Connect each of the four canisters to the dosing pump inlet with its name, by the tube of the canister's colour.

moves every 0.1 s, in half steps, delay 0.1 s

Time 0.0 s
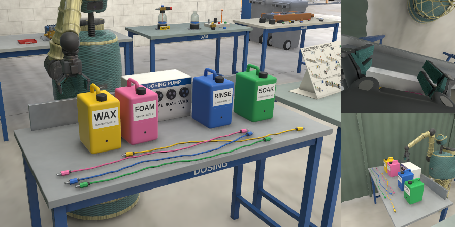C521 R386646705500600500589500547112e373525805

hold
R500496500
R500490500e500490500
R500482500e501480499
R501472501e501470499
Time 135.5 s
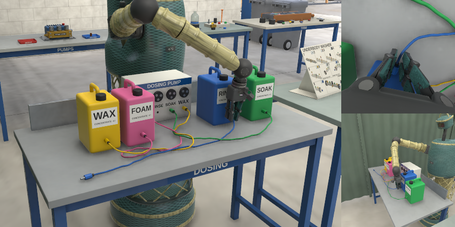C521 R569666683483598508414489450017e477547668

R499500510497500506500
R494500508511502483500
R492500506520502469500
R492502506521500467500
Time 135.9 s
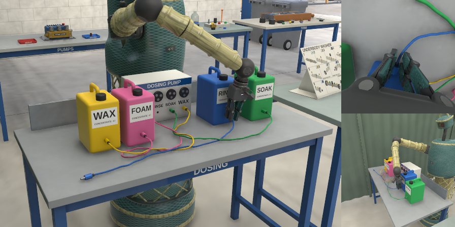C521 R569666683490599512413497451017e471549665

R493502507521498470500
R493502507518498473500
R494500508507498493500
R497500508496498513500
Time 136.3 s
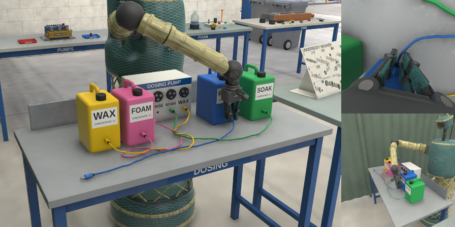C521 R568666683508597523414518452017e458555660

R501500510489498525500
R500498508487500524500
R497498508492502514500
R497500508
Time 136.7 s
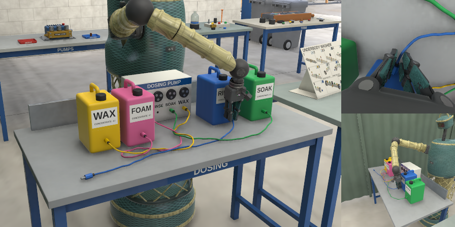C521 R568666684492599514413500451017e469549665

R499500507
hold
R499500507500498503500
R499498510494498511500
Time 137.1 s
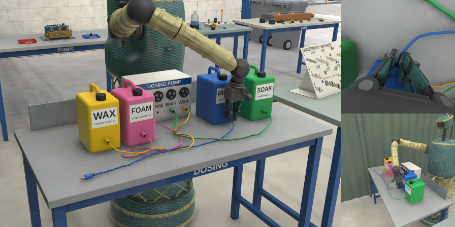C521 R568666684492599514413499451017e469549665

R499498513487498518500
R501498513486500523500
R500500511489500520500
R499500510501502501500
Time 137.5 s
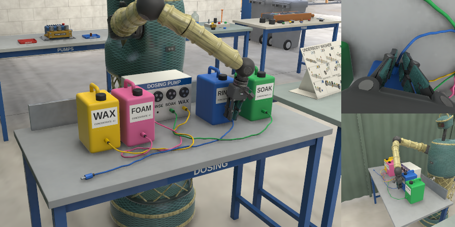C521 R569666685478597504415482450017e480545670

R494500508514502480500
R492500506520502469500
R492502506521500467500
R493502507521498470500
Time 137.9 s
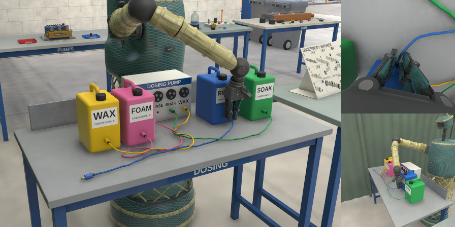C521 R568666685494599513413501451017e470547666

R494502508517498475500
R496502510504498496500
R497500511492498520500
R501500513484498533500
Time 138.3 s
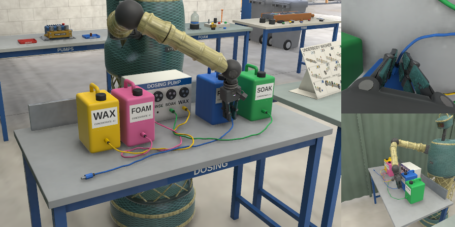C521 R567666685501598519414510450017e462551662

R501500513483500534500
R500500511483502534500
R500500511484500530500
R499498510496500510500
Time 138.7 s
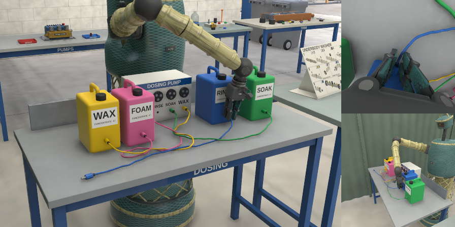C521 R567666686480598507414486451017e476546668

R497500508508500489500
R492500506517502477500
R492500506517500477500
R496500507510498487500
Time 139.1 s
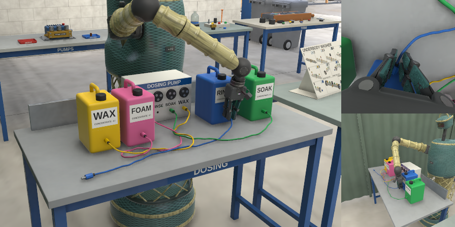C521 R567666686490599513413498451016e470548665

hold
hold
R501498504500500500500
R501498501499500499500
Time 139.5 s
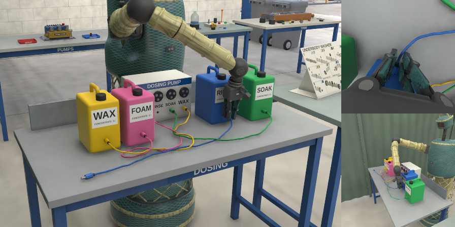C521 R567666686492599514413500450016e469548665

R503498500
R503498500499500499500
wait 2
R503500500500500500513
hold
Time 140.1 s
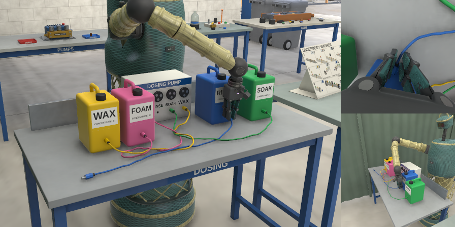C521 R567666686492599513413500450016e469548665

hold
R500498500
R500494500
R500490500
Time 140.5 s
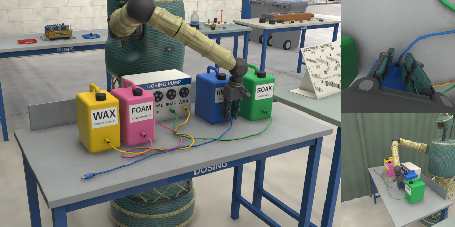C521 R567666686492599513413500450030e469548665

R501480496
R506468489
R508450486499500499531
R508428489
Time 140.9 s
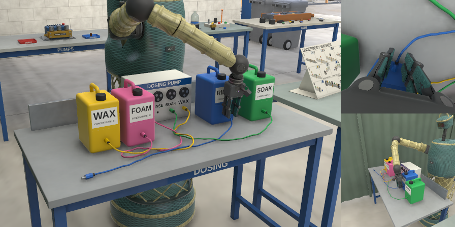C521 R568661685492599513413500450030e468546665

R506406492496500499500
R504394496
R501388499496500499500
R500388500496502499500
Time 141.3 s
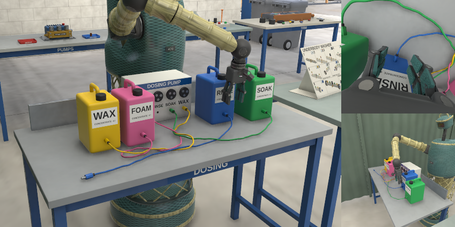C521 R569642683494599511413500450061e463536668

R499388504497502497500
R496390510497500497500
R486398525496500499500
R473414547494500497500e460448523
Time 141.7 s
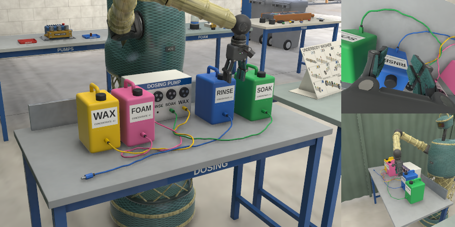C521 R569618684496600508413500451061e457523672

R462438569494500497500e456454521
R451470586494500497500
R448496592496500499500
R451508592497500500500
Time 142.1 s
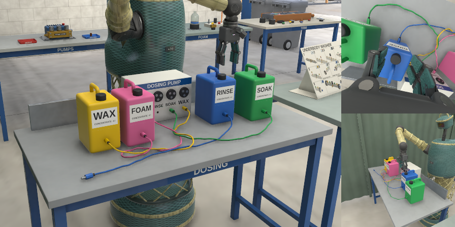C521 R560605698499600503413500451061e447512678

R456512581499500499500
R465514564499500499500
R477512540
R492508517
